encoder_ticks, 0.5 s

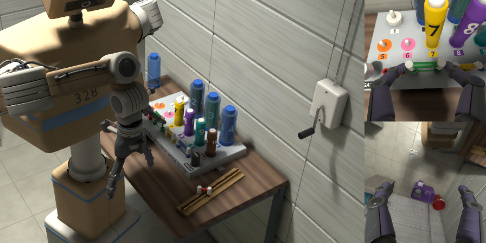R joints 124 21 -103 102 -83 31 79, 367 -181 505, 0 0 -100, 0 100 0, 126, tips 0 -74 146, 0 74 147. L joints -64 9 -13 94 53 -15 152, -79 470 100, 22 64 -74, 94 -33 -1, 68, tips 0 43 146, 0 -42 147. Torso joints 699. Base. Camera 1010 -875 1410, -46 64 -61, 79 61 4
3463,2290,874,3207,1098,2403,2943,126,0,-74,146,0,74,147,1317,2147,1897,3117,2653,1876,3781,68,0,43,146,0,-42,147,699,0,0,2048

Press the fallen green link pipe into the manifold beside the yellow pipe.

3463,2290,874,3207,1098,2403,2943,126,0,-74,146,0,74,147,1329,2147,1900,3104,2639,1863,3786,53,0,32,145,0,-25,145,699,0,0,2048
